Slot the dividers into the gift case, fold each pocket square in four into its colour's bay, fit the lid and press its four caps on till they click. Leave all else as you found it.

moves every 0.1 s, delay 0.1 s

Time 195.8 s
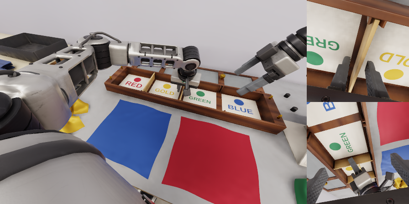C546 R572566335454587518463500407110e600524253 L535600362512593534406499533028e457541337 E535546

hold
hold
R506494497500500499500 L500488500
R513487493499501497500 L499477500
R515484492499501497500 L498474500
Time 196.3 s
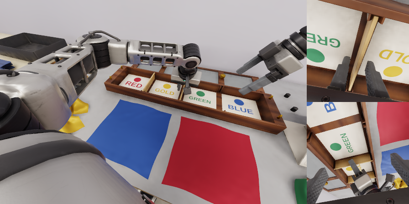C546 R574563333456588518462500407110e600522251 L535595362512593534406500533028e457539337 E535546

R515485492499501497500 L496477501
R515485493498501497500 L492479502
R514485492498500497500 L486482503500499500500
R514485492499500496500 L476486506500493500500
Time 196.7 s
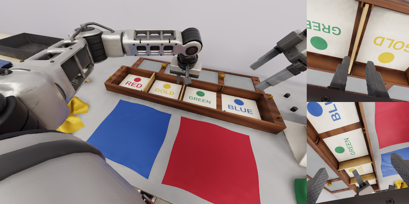C546 R581556330460590517462500408110e601518250 L531585363512593534405500533028e453535337 E535546

R516486492499501496500 L467490508501487500500
R517487493498501497500 L460494510501485500500e473494498
R517489492498501497500e500491497 L455497512501484501500e468495495
R518492492498501496500e501489495 L451499513500484501500e466498493
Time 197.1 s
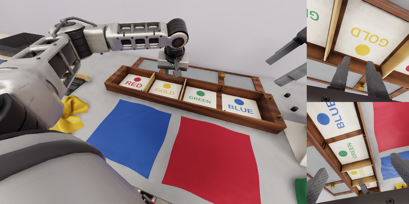C546 R588550326465592515460500408110e602514248 L514582367504593537401499512028e441533336 E535546

R520495492498501495500 L450500512500484500500
R521498492498501495500 L449500512501484500500
R521499492498501495500 L449500512501485501500
R522500492498501495500 L449499512500485501500
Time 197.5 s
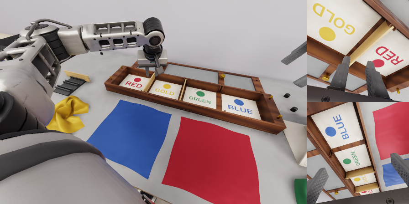C546 R597549323472595513459500409110e602512246 L492582372494592538401499488028e426534331 E535546

R521501492498500495500 L450500512500484500500
R513501495498500497500 L450500512501484500500
L449499512501484501500
L449499511500484501500
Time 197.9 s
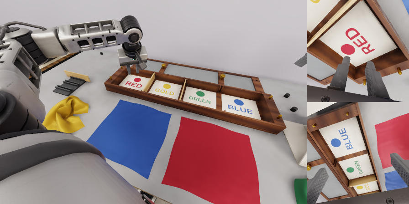C546 R603549321476597511459500409110e603512246 L469582378485592536407499464028e413534324 E535546

L450500511500484501500
L450499512501485501500
L449499512501485500500
L449499511501484500500
